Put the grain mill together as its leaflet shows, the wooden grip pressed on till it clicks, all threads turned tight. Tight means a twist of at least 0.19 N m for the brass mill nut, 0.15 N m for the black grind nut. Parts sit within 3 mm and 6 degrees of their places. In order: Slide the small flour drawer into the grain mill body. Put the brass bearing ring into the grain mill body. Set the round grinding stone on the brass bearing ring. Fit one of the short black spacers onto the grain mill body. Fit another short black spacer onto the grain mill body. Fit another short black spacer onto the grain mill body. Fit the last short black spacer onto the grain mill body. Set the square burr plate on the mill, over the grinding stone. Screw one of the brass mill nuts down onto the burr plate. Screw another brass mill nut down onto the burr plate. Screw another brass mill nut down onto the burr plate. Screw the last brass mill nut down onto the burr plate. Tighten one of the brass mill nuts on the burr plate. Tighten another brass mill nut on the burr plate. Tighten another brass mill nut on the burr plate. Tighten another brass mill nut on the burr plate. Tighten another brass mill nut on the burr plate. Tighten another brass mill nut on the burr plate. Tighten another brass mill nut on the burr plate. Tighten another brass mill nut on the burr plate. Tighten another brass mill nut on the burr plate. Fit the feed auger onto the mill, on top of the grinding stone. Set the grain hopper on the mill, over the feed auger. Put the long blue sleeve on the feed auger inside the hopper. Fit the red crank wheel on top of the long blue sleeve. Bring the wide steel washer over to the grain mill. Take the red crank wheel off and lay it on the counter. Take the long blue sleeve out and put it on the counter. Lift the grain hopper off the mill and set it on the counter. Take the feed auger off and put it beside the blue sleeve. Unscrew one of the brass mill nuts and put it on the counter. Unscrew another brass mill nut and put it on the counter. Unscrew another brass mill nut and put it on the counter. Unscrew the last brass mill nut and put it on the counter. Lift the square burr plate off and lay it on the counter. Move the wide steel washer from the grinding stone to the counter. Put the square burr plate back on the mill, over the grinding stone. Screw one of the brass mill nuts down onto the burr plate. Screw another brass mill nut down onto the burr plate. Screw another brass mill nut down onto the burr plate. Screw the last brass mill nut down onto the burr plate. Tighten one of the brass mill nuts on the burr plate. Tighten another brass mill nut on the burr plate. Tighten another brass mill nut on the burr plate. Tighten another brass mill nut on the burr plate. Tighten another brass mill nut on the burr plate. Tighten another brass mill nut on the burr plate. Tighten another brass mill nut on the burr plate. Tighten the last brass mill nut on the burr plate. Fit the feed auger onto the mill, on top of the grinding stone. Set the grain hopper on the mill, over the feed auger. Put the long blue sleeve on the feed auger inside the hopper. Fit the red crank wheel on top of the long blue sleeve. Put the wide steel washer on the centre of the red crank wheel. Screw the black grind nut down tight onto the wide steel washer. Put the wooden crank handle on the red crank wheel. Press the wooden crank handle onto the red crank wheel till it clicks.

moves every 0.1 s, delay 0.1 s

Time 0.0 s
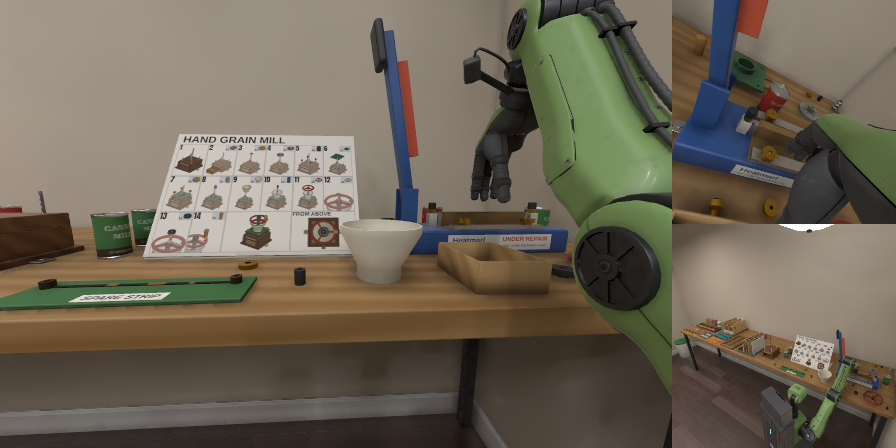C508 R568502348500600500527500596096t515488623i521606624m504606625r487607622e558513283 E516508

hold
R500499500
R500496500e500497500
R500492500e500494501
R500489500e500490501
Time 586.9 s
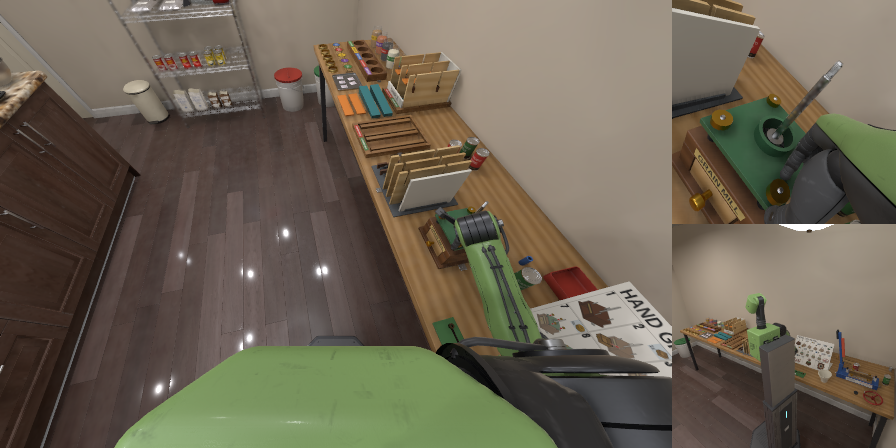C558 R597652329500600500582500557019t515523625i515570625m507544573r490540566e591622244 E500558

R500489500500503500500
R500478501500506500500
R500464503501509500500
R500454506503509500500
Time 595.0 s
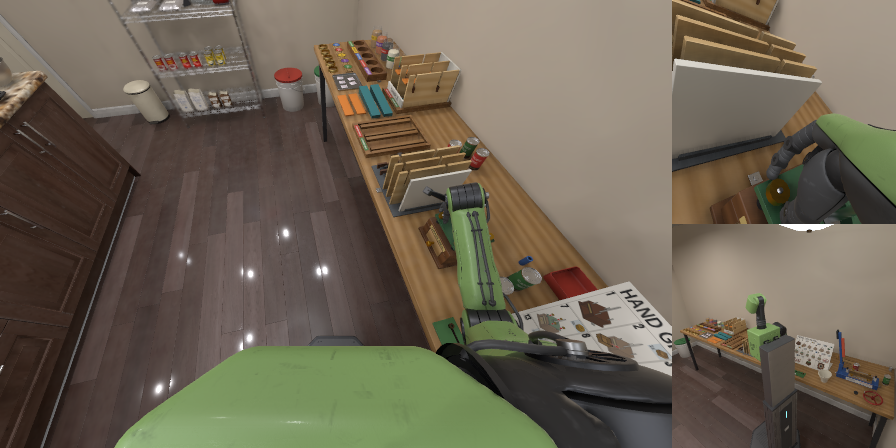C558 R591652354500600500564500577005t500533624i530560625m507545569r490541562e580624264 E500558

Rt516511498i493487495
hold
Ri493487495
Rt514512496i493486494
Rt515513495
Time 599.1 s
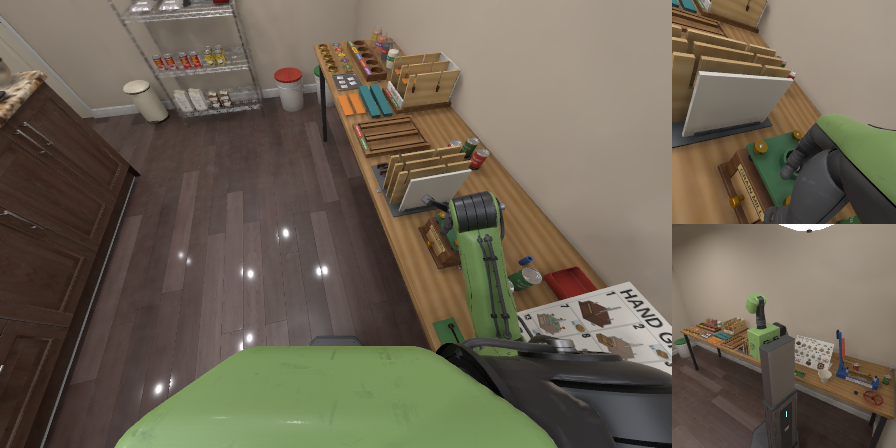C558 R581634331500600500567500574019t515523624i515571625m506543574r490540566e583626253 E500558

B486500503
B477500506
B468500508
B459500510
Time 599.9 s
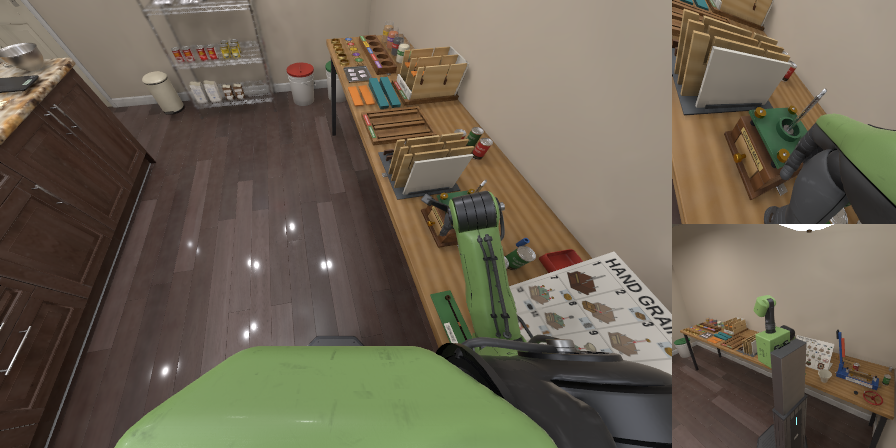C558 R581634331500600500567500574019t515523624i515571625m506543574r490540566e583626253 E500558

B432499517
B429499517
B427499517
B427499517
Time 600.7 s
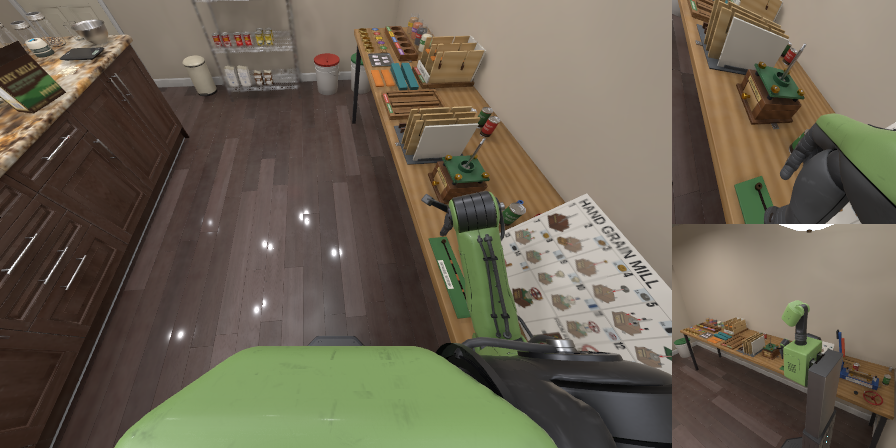C558 R581634331500600500567500574019t515523624i515571625m506543574r490540566e583626256 E500558

B444499513
B451499512
B458499510
B466499507
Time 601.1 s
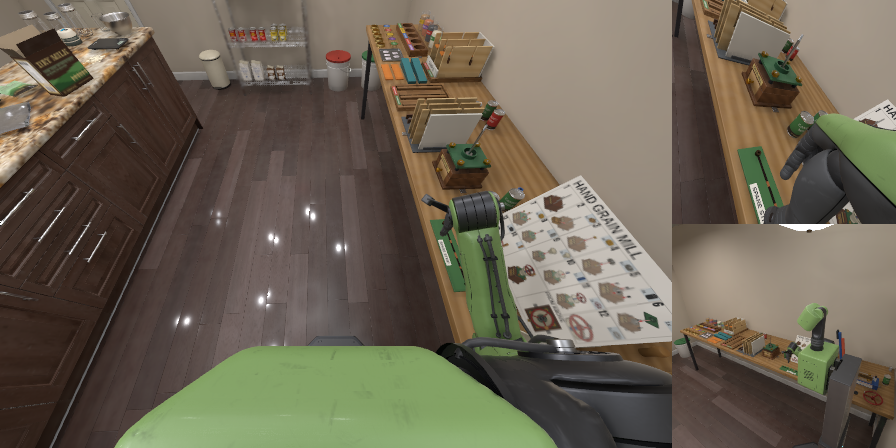C558 R581634332500600500567500574019t515523624i515571625m506543574r490540566e583626256 E500558

B474500504
B483500502
B492500502
B498500498
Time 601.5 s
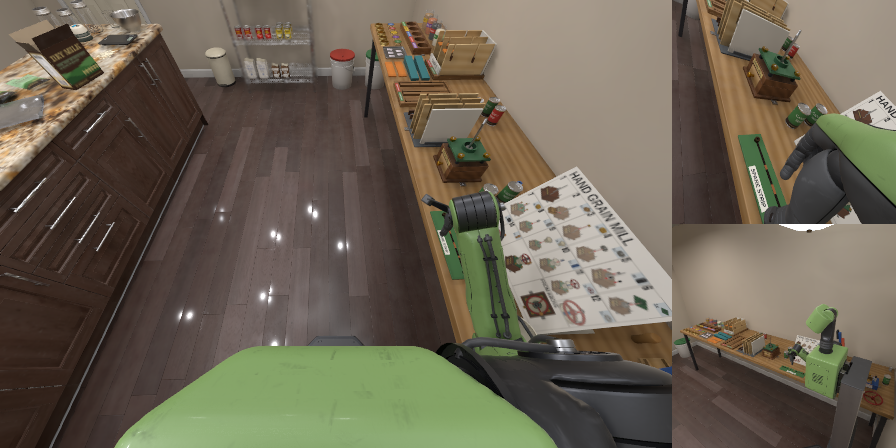C558 R581634332500600500567500574019t515523624i515571625m506543574r490540566e583626254 E500558

B501500490
B501500480
B500500470
R501499498 B499500460
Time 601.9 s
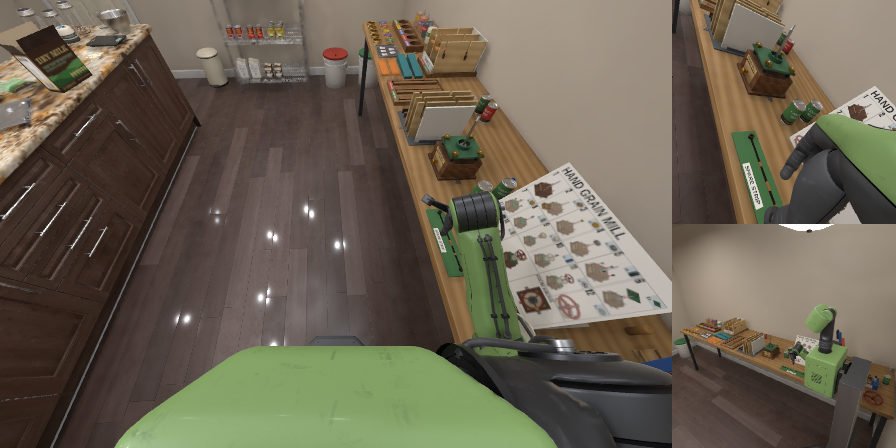C558 R581634331500600500567500574019t515523624i515571625m506543574r490540566e583626253 E500558

B500500451
R500500499 B500500444
B500500437
R500500500500501500500 B500500431
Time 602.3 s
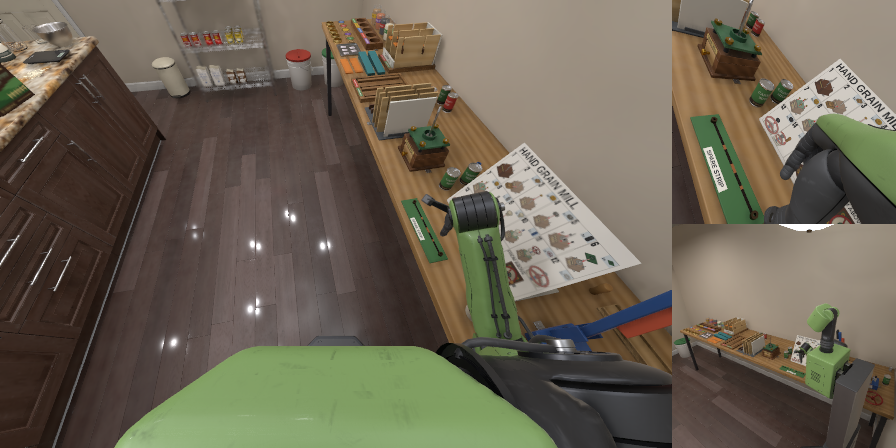C558 R581634331500600500567500574019t515523624i515571625m506543574r490540566e583626253 E500558

B500500425
R501500499 B500500422
B500500419
B500500417
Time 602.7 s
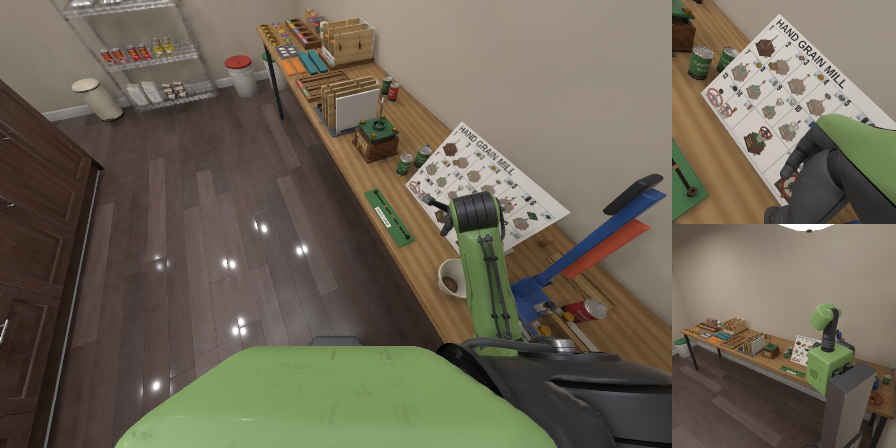C558 R581634331500600500568500573019t515523624i515571625m506543574r490540566e582626255 E500558

B500500415
B500500415
B500500417
B500500420
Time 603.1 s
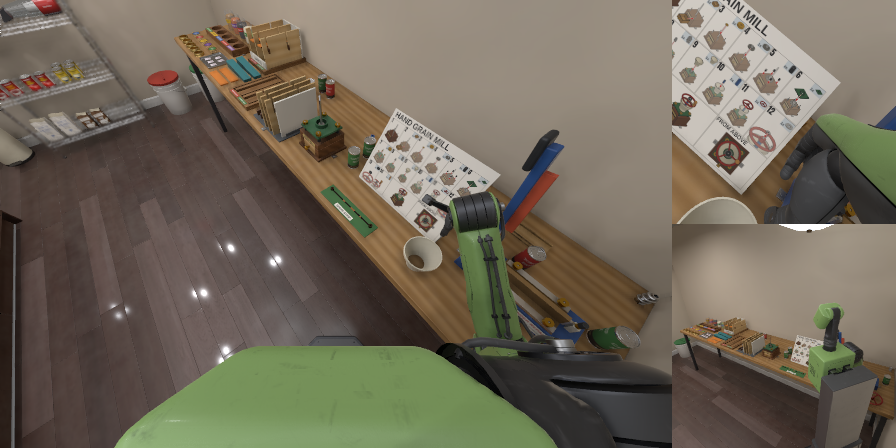C558 R581634331500600500568500573019t515523624i515571625m506543574r490540566e582626255 E500558

B500500424
B500500428
B500500434
B500500441
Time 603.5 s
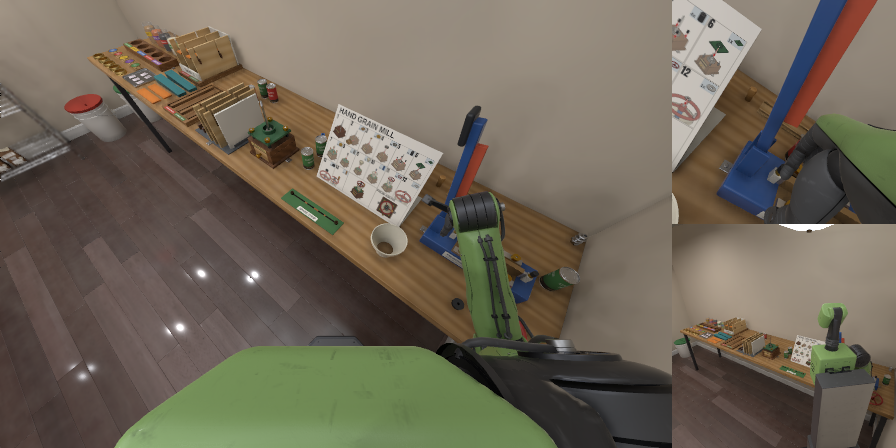C558 R581634331500600500568500573019t515523624i515571625m506543574r490540566e583626253 E500558

B500500449
R499499500 B500500457
B500500465
B500500474
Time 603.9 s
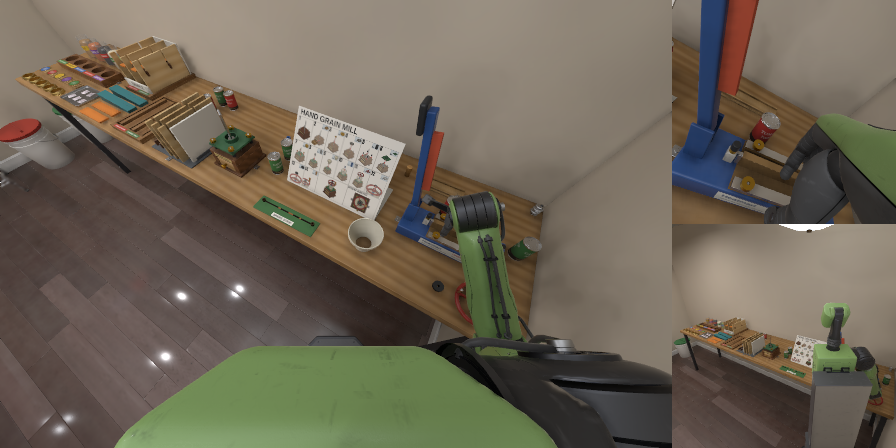C558 R581634331500600500568500573019t515523624i515571625m506543574r490540566e583626254 E500558

R500500501 B500500484
R499500501500499500500 B501500492
B507499492
B520499483
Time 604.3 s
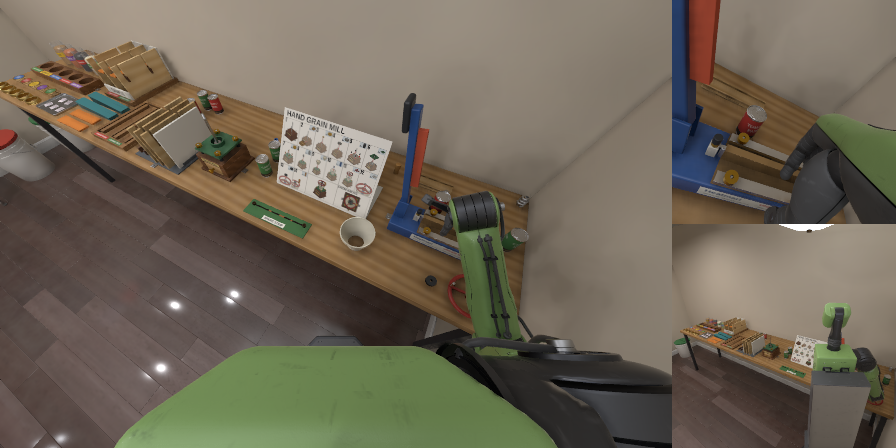C558 R581634331500600500567500574019t515523624i515571625m506543574r490540566e583626253 E500558

B534499471
R501502504 B547498462
B556497453
B562497448
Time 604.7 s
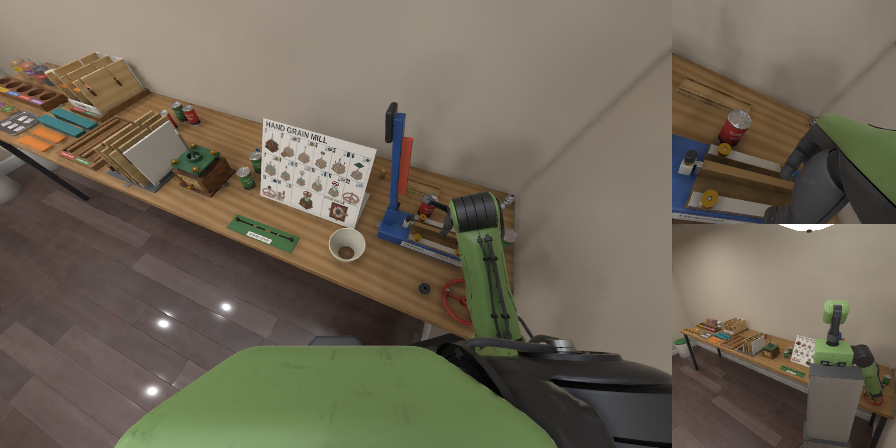C558 R581634331500600500567500574019t515523624i515571625m506543574r490540566e583626252 E500558

B563497447
R501500499 B560497449
B553497454
B544498462
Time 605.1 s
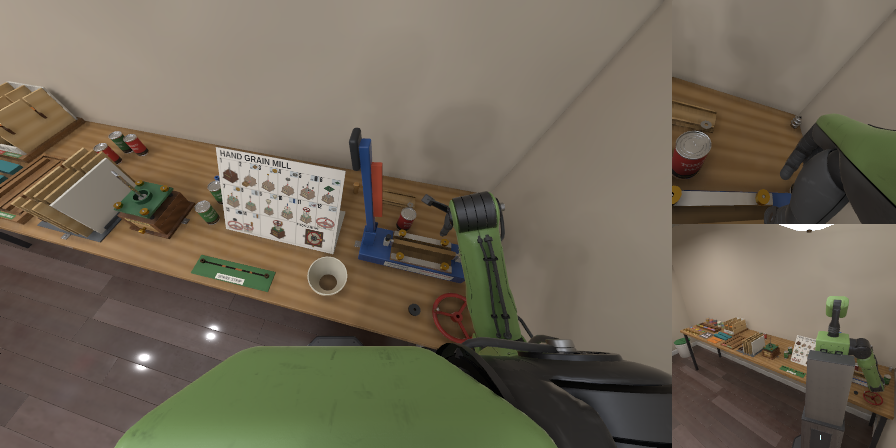C558 R581634331500600500567500574019t515523624i515571625m506543574r490540566e583626252 E500558

B532499473
B518499486
R499498498
hold
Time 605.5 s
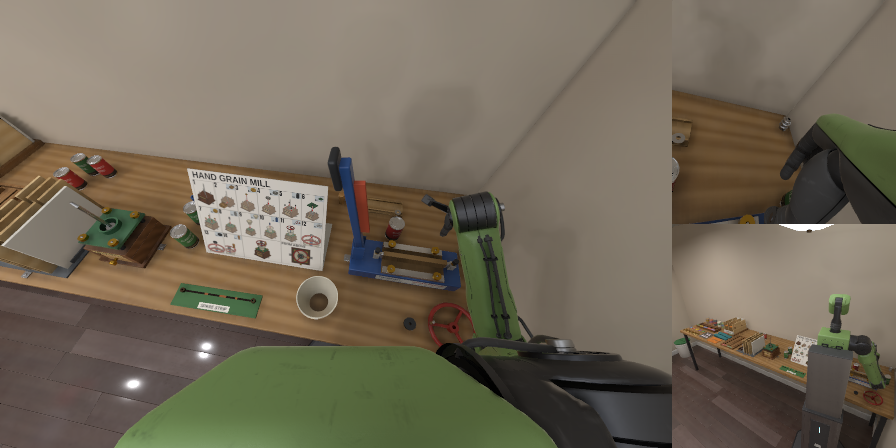C558 R581634331500600500567500574019t515523624i515571625m506543574r490540566e583626252 E500558

hold
hold
hold
hold
